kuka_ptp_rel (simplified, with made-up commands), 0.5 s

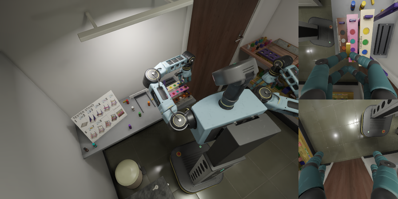R joints 108 133 -83 139 -83 112 97, 193 -453 215, 0 0 -100, 2 100 0, 112, tips 19 -66 131, 19 66 131, -19 66 131, -19 -66 131. L joints 109 16 -102 92 -72 85 83, 442 10 201, -2 3 -100, 98 18 -1, 3, tips 19 9 130, 19 -10 130, -19 -5 128, -19 5 128. Torso joints 662. Base. Camera -241 421 1061, 58 -11 -81, -29 -95 -8

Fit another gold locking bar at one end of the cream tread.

R: PTP_REL {A1 0.07, A2 0.07, A3 0.16, A4 0.28, A5 0.15, A6 0.12, A7 0.20}
L: PTP_REL {A1 -9.85, A2 -24.18, A3 -2.64, A4 -40.49, A5 -2.19, A6 0.55, A7 -13.96}
L: GRIP(0.0)
L: SET_thumb({thumb_x 0.0, thumb_y 1.1, thumb_z 0.1})
L: SET_index({index_x 0.0, index_y -0.9, index_z 1.0})
L: SET_middle({middle_x 0.0, middle_y -1.0, middle_z 1.1})
L: SET_ring({ring_x 0.0, ring_y 1.0, ring_z 1.0})
